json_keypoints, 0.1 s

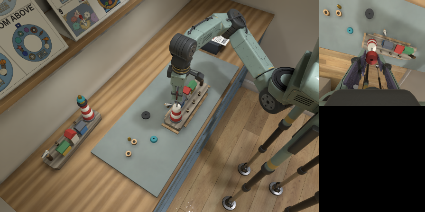R 574 204 234, 0 0 -100, 26 -97 0, 30. Base. Camera 320 730 977, 32 -48 -82, -84 -54 -1
{"arm": {"points": [574.2, 203.9, 354.5, 567.9, 228.2, 234.4, 581.0, 179.5, 234.5]}, "base": [0.0, 0.0, 0.000]}

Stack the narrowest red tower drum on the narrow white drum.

{"arm": {"points": [574.8, 203.1, 351.5, 569.7, 222.6, 231.4, 580.2, 183.5, 231.5]}, "base": [-0.1, 0.1, 0.000]}
